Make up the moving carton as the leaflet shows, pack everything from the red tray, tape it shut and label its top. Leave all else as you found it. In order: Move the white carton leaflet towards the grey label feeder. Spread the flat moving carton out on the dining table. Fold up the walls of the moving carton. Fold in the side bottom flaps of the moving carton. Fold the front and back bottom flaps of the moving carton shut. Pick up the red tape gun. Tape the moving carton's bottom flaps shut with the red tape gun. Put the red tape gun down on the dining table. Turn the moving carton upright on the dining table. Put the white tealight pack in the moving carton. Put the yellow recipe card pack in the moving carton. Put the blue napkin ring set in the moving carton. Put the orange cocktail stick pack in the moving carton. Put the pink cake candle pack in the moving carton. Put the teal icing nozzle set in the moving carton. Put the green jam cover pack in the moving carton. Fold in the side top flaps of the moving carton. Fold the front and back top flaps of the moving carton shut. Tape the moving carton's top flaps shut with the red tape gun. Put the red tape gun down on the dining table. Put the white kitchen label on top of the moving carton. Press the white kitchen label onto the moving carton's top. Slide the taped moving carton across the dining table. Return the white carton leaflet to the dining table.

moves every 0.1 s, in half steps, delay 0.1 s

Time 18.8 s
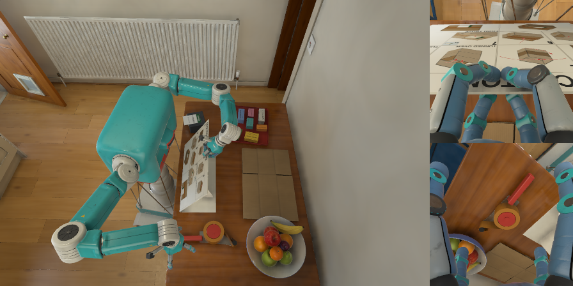C556 R462764298499600499518501598126t500427623i572500623m500572623r428500623e391707291 L492766410451587499438466571001t500509621i510500618m500494622r495500622e508736479

L492460583501488502500
L492474589500484500500
L489490592500478500500t500474479m499539454
L489494592499476502500
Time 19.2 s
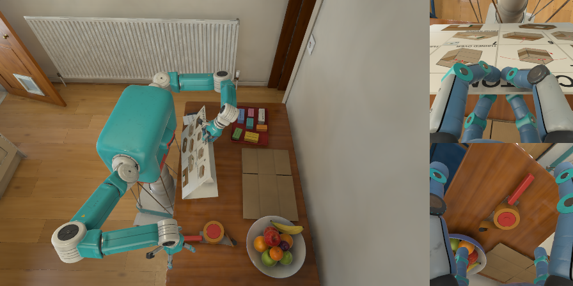C556 R462765298499600499518501598126t500427623i572500623m500572623r428500623e391707291 L490759430451587493429466562001t500509621i510500618m500494622r495500622e510731503

L489496594501476502500
L491496595501474502500e471500614
L491496593499472502500e460496618
L489496592499470502500e449492612
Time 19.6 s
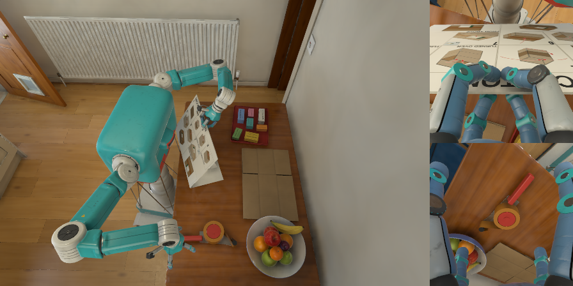C556 R462764298499600499518501598126t500427623i572500623m500572623r428500623e391707291 L489759448453587485420465549001t500509621i510500618m500494622r495500622e507732522

L489496592501470502500
L489496592501468502500t499475480m499539453
L489496592499468502500
L489498592500468500500
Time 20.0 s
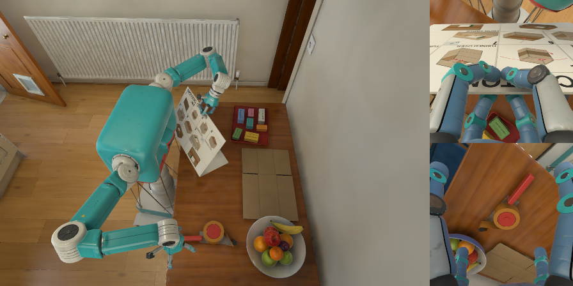C556 R462765298499600499518501598126t500427623i572500623m500572623r428500623e391707291 L487759468457587474411465528001t500509621i510500618m500494622r495500622e493730547

L489498592500466500500
L489496592499466502500
L489496592499466502500t499475480m499539452r539500454
L489496592500466500500
